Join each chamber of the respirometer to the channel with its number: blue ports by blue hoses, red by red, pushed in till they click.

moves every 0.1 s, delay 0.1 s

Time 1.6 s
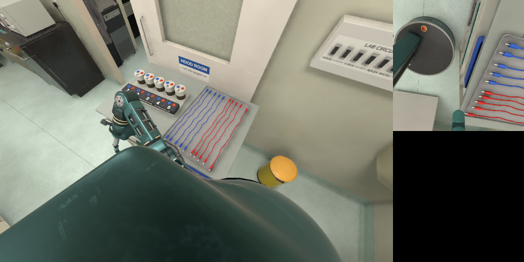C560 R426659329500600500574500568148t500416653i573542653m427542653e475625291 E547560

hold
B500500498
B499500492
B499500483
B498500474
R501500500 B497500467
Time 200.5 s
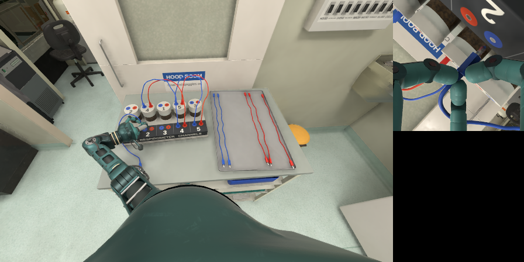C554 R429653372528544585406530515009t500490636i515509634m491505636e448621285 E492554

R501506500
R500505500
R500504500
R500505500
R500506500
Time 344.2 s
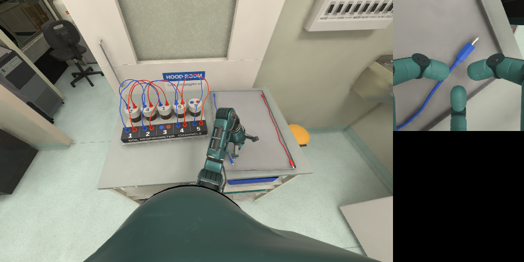C554 R545669335501593462415481451024t500480636i517510636m482510636e512637289 E492554

R501501500
R500503499500496500500
R499505497500492500500
R499507495500488500500
R499509494501486500500
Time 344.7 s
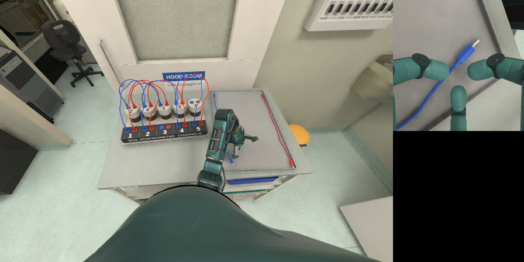C554 R545670334503593462418481447024t500480636i517510636m482510636e511638288 E492554

R499511494500487500500
R499512496500490500500
R500513498500494500500
R500514499500497500500
R500509500
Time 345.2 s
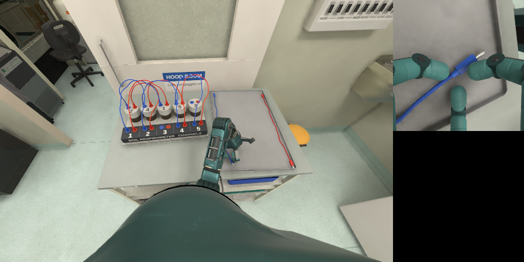C554 R545676332511593464430481431024t500480636i517510636m482510636e509642281 E492554

hold
Ri500500501
hold
R500503500t500502500i498499501m502499500
R500504500t500505500i497498501m504498500
R500506500
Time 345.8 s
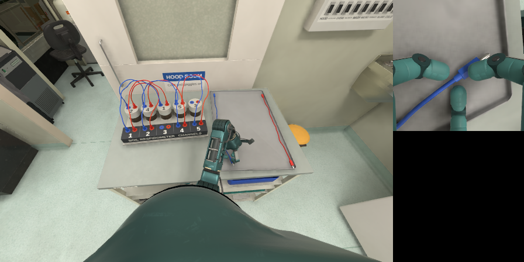C554 R546678332511593464431481430023t500481636i518510635m483510636e509642281 E492554

R500508500t500504500m504498500
R499509500t500504500m504498500
R499510501m504498501
Rt500504500m504498500
Rt500504501m504498501
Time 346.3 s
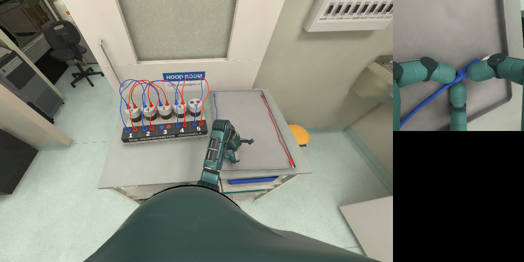C554 R546678333512593464431482430014t500487636i518510634m488507636e509642282 E492554

R500510500t500504500m499501500
Rt500502500i501501502
R500510500t500502498i498499501m504498498
Rt500503497i496498500m506496497
Ri495497500m507496497
Rt500503498i496498501m505497498
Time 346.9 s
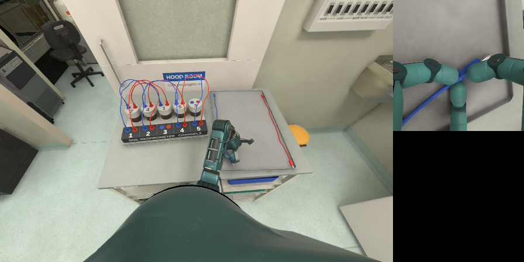C554 R546678333511593465431482430011t500491636i517510633m489506635e509642281 E492554

R500508500t500502499i498499502
R500504500
R500500499
R500494499
R500489499
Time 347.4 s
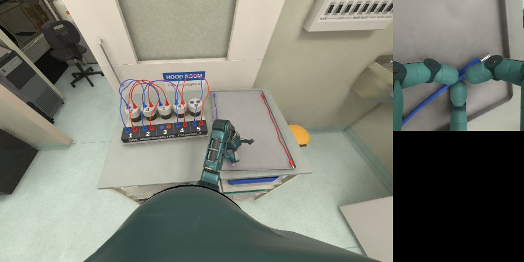C554 R545678332511593464431481430009t500490636i515508633m490506636e509642281 E492554

R500484500t500503498
R500482500i499499500m505497497
R501481500
R501482500
R500488500t500504498
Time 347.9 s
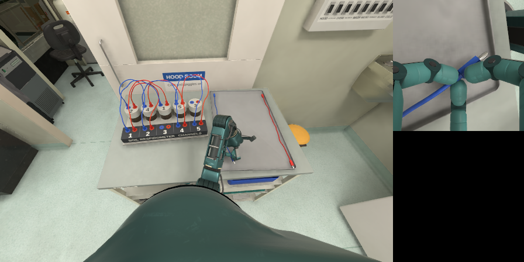C554 R545670332511593464431481430008t500490636i514508634m490506636e510641283 E492554

hold
Ri498499499m506496496
Ri499500500m505497497
R500498501501500500500
R500489503504502499500
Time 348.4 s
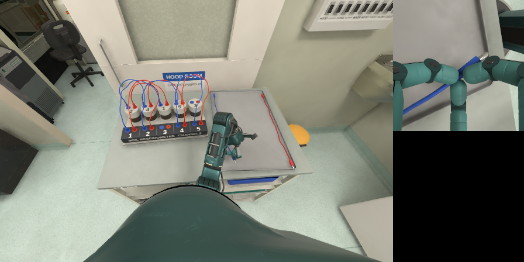C554 R545667332511593464431481430007t500491636i513507634m490506636e510640284 E492554

R500476504507505497500m506497496
R499463507511507494500
R498454509513508493500
R498450510514508493500t500505497i499499500
R499449510515508493500i498499499m507496495
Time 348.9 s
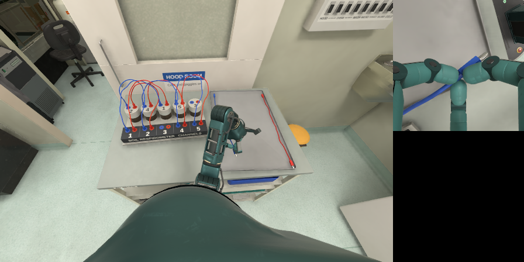C554 R545652335515596478424497435007t500491636i513507634m490506636e510638288 E492554

R499449510515508493500t500506496i497498498m508495494
R498450510515508493500t500507495i496498497m510494493
R498450511515508493500t500508495i496498498
R497450511516508494500t500509494i496498498m512493491
R496450512516507495500
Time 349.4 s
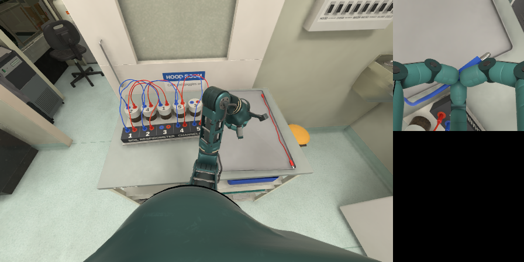C554 R545624342527596503416525451004t500491637i509505631m490506637e508630299 E492554

R495449513515508496500m512493491
R494449514515508497500t500509494
R493449515515508498500
R491449515515507500500
R489449514515507501500
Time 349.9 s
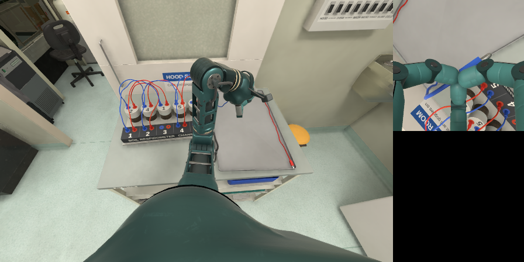C554 R542594350536589528413543476003t500491637i508505631m490505637e504612316 E492554

R486451510516508502500
R481454504517508502500
R473461494517508503500
R466469484516508504500
R460479476515508504500
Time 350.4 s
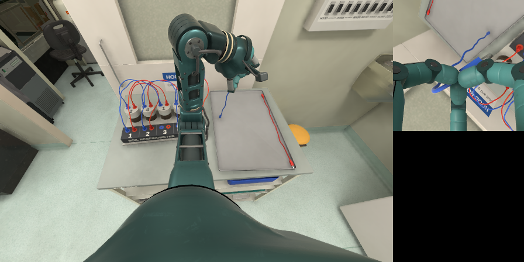C554 R532571353537580547409542500003t500491637i508505631m490506637e495598324 E492554

R457487471514507505500
R455494469513506506500
R455498469512505506500
R455503470512505506500
R455509471512505507500
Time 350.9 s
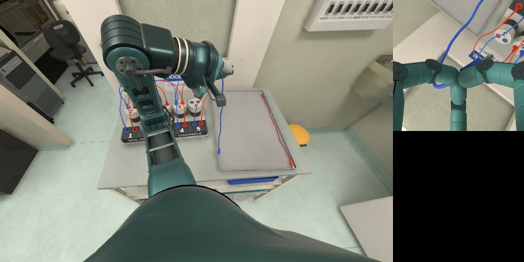C554 R507564338536568564407529523003t500491637i508505631m490506637e460595316 E492554

R457519475512505507500
R459528481512504507500
R464538489511503506500
R470544497509502504500
R478546509505500498500
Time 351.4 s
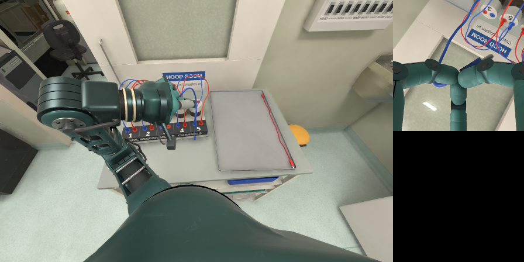C554 R487575328534557575407512533003t500491637i508505631m490506637e446610296 E492554

R483546519501498493500
R485547524499496491500
R484547525499495491500
R484546525499496491500
R483544526499497492500
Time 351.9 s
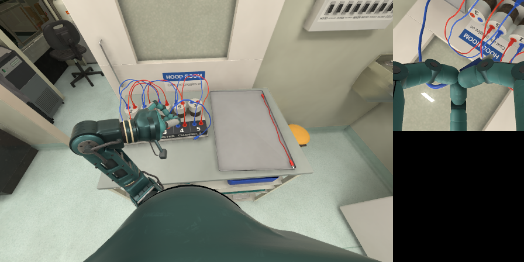C554 R477600337538550578407522531003t500491637i508505631m490506637e461634278 E492554

R482542529498497493500
R482540532498498494500
R481537535499499495500
R479535537499498496500
R478534538499498496500
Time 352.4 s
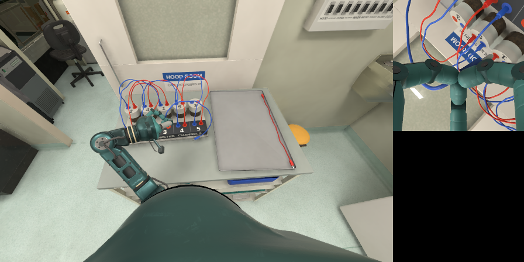C554 R467623353542546578410535527003t500491637i508505631m490506637e467639275 E492554

R478534536499498496500
R478536533498497496500
R478537530498496497500
R482531524499497498500
R487522516499497499500
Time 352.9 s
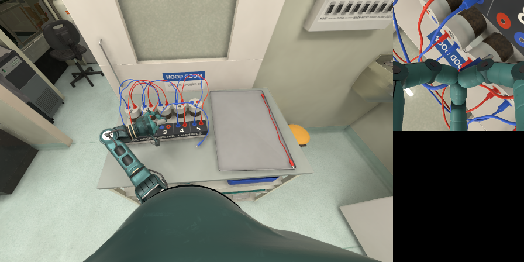C554 R456643371543545579413543523003t500491637i508505631m490506637e462632283 E492554

R493511508499498499500
R497503503t500508495i499500500m511494492
Ri500500501m510494493
Rt500505497i503502503m507496496
hold
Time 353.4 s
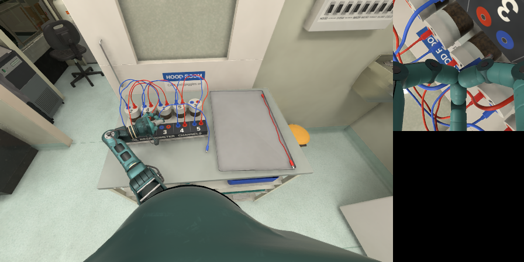C554 R453649376542544579413545521003t500491637i508505632m490505637e459628286 E492554

Rt500506496i502501501m508495494
Rm508495494
Rt500507495i499499499m509495493
Rt500508495i498499499m510494493
R500502500499499499500t500507496i499500500m509495494
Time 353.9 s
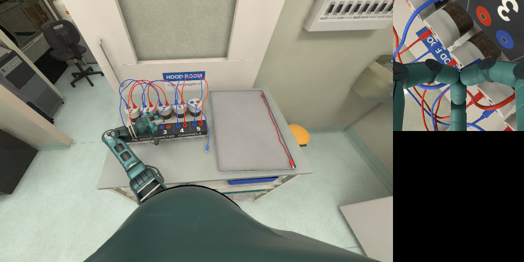C554 R453649376542545579413545521004t500491637i510506633m490506638e459628286 E492554

R501507500499498496500t500506496i501501501m508496495
R501510500499497494500
R501510500499497493500
R500508501499497495500
R500507501t500507496i499500500m508495494
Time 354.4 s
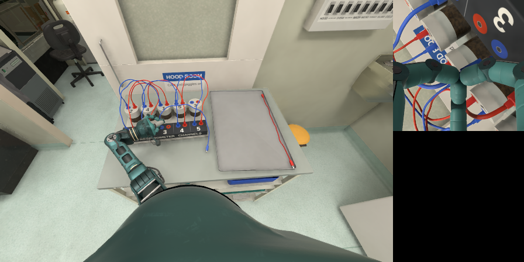C554 R453653376542543580416552517004t500491638i510506633m491505638e459629286 E492554

R500505500t500507495m509495493
R500504500t500508494i498499499m511494492
R500505500t500507495i499500500m509495494
R500506499t500506496i501500501m508495495
R500506499499500500500t500507496m509495494
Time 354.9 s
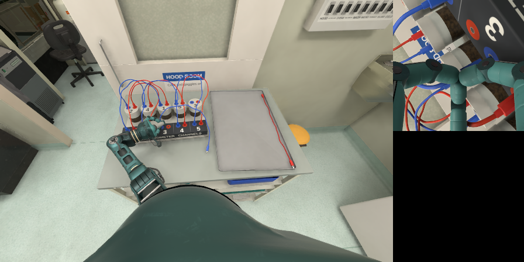C554 R453656376542542580417553515003t500492638i508505633m491505638e459629286 E492554

R500508498497500501500t500508495i500500499m510494493
R500510498494500502500t500509494i499499499m511494492
R499512497491500504500t500510493i498499498m512493491
R499513497488500505500i497498498m513492490
R500513498487500505500t500512492i497498497m515492489
